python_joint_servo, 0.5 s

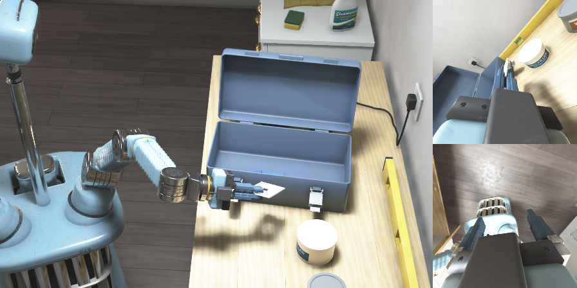R joints -22 9 1 71 -19 107 19, 424 -203 70, 0 0 -100, 0 -100 0, 94. L joints -10 31 -12 45 -87 73 10, 630 514 168, 27 94 -20, 39 -30 -87, 8. Torso joints 252. Camera 1745 -34 1440, -70 27 -67, 36 93 1
right.servo_j([-0.392, 0.153, 0.015, 1.240, -0.340, 1.874, 0.326])
right.gripper.move(0.094)
left.servo_j([-0.166, 0.549, -0.216, 0.789, -1.526, 1.279, 0.174])
left.gripper.move(0.008)
torso.move(0.252)

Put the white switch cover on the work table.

left.servo_j([-0.146, 0.590, -0.243, 0.976, -1.485, 1.333, 0.368])
left.gripper.move(0.005)
